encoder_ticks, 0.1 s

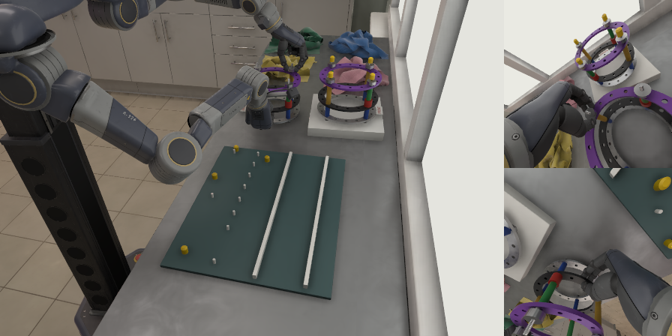R joints -4 54 -63 67 61 -64 153, 495 211 52, 12 94 -31, -4 -31 -95, 0, tips 15 39 123, 23 53 125, 6 52 126, -10 43 56, -22 42 51. L joints 67 89 -94 91 69 -54 33, 564 347 137, 0 1 -100, -100 -4 0, 16, tips 14 -31 124, 24 -61 125, 6 -62 125, -10 -40 62, -21 -39 56. Torso joints 651. Base. Camera 548 -823 641, -9 78 -62, 100 8 -4
2003,2660,1331,2805,2742,1323,3793,0,15,39,123,23,53,125,6,52,126,-10,43,56,-22,42,51,2807,3064,983,3078,2838,1435,2426,16,14,-31,124,24,-61,125,6,-62,125,-10,-40,62,-21,-39,56,651,0,0,2048

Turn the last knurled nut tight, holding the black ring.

2002,2662,1332,2803,2745,1321,3793,0,17,64,111,22,45,122,4,28,107,-10,43,56,-22,42,51,2820,3044,1003,3043,2939,1460,2217,0,20,-65,108,21,-44,118,5,-45,117,-10,-40,59,-20,-40,54,651,0,0,2048
